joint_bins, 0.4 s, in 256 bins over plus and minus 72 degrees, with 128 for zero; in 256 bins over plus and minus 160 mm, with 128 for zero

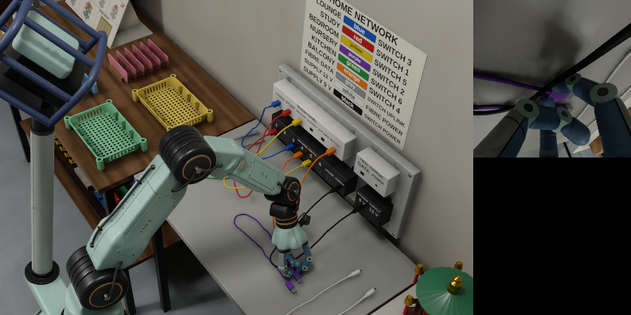R joints 6 24 103 -32 47 117, 454 -149 13, -7 -40 -91, -14 -90 41, 19, tips 0 28 102, 13 0 143, -12 0 143. Torso joints 114. Base. Camera -269 -919 1465, 40 59 -70, 83 -56 1

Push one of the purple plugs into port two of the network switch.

128 116 143 126 124 128 31 128 128 128 128 128 128 128 128 128 128 128 128 128
